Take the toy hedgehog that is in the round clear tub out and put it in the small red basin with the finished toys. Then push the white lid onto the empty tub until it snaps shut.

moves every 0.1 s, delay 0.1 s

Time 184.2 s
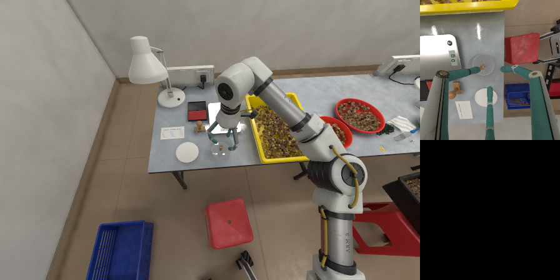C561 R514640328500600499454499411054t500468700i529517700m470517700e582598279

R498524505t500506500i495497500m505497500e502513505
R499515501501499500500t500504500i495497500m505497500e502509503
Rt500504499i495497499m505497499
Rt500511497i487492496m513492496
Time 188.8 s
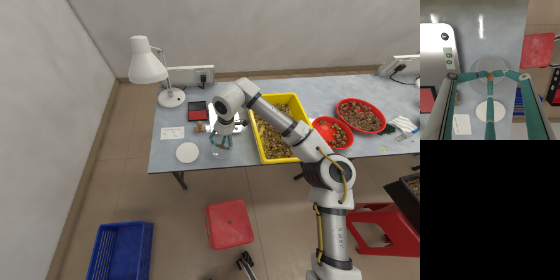C561 R513658333500600500457500410013t500487699i511506699m489507699e584605281

R509450500
R514457500
R515470500
R511483500
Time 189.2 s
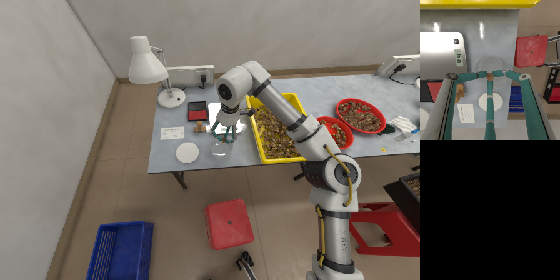C561 R516644334500600500457500410013t500487699i511506699m489507699e582599279

hold
hold
hold
hold
R507496500i487492495m512491495
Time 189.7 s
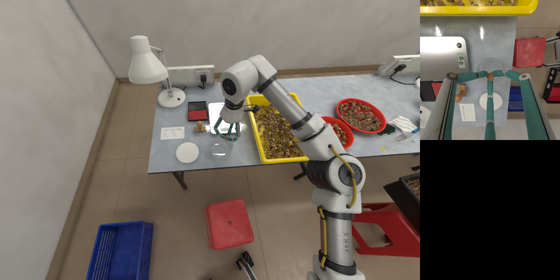C561 R518641334500600500457500410013t500487699i511506699m489507699e582598278

R516494501
R531490503
R544488505
R555487506501500500500e535499493
